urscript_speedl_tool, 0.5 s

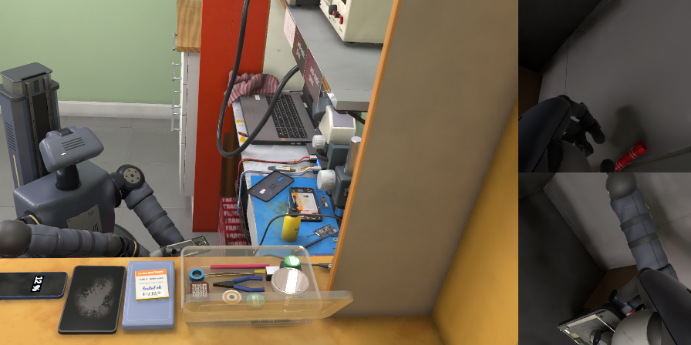R -134 1194 1313, 89 -15 43, 19 98 -5, 1, tips 16 37 124, 20 53 126, 4 53 126, -11 50 120, -27 49 109. L 14 1675 1274, -8 98 19, -92 0 -40, 10, tips 18 -29 106, 18 -64 108, 6 -44 74, -10 -41 66, -21 -39 59. Camera 1711, 6 55 83, 99 -10 0

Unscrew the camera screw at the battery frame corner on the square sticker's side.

speedl(in_tool([0.000, 0.000, 0.000, 0.00, 0.00, 0.00]), a=5) # right
rq_move(255) # right
set_thumb([0.000, 0.000, 0.000]) # right
set_index([0.000, 0.000, 0.000]) # right
set_middle([0.000, 0.000, 0.000]) # right
set_ring([0.000, 0.000, 0.000]) # right
set_little([0.000, 0.000, 0.000]) # right
speedl(in_tool([-0.008, 0.000, 0.037, 0.00, 0.00, -0.01]), a=5) # left
rq_move(230) # left
set_thumb([0.000, 0.000, 0.000]) # left
set_index([0.000, 0.000, 0.000]) # left
set_middle([0.000, 0.000, 0.000]) # left
set_ring([0.000, 0.000, 0.000]) # left
set_little([0.000, 0.000, 0.000]) # left
